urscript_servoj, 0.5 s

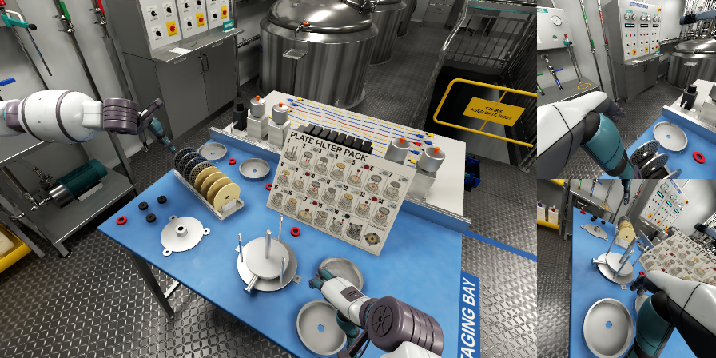R joints 113 96 -95 113 110 -52 -41, 543 -500 87, 0 -2 -100, 66 75 -1, 119, tips 21 -29 142, 30 145 144, 6 146 144. L joints 114 51 -84 116 43 -99 131, 778 234 210, 41 -17 -89, -45 -89 -4, 119, tips 21 14 152, 30 -130 154, 6 -130 154. Torso joints 437. Base. Camera 243 -471 773, 65 34 -68, 48 -88 2
servoj([1.9724, 1.6822, -1.6505, 1.9751, 1.9140, -0.9009, -0.7205]) # right
rq_move(0) # right
set_thumb([0.021, -0.029, 0.142]) # right
set_index([0.030, 0.145, 0.144]) # right
set_middle([0.006, 0.146, 0.144]) # right
servoj([1.9869, 0.8916, -1.4593, 2.0317, 0.7551, -1.7335, 2.2865]) # left
rq_move(0) # left
set_thumb([0.021, 0.014, 0.152]) # left
set_index([0.030, -0.130, 0.154]) # left
set_middle([0.006, -0.130, 0.154]) # left
set_torso([0.437])
set_base([0.000, 0.000, 0.0000])

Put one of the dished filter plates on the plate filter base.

servoj([1.9589, 1.6876, -1.6689, 1.9970, 1.9092, -0.8764, -0.7390]) # right
set_thumb([0.022, -0.030, 0.142]) # right
servoj([1.8981, 0.8636, -1.4789, 1.9708, 0.6734, -1.7305, 2.4648]) # left
set_torso([0.438])
set_base([0.000, 0.000, -0.0002])
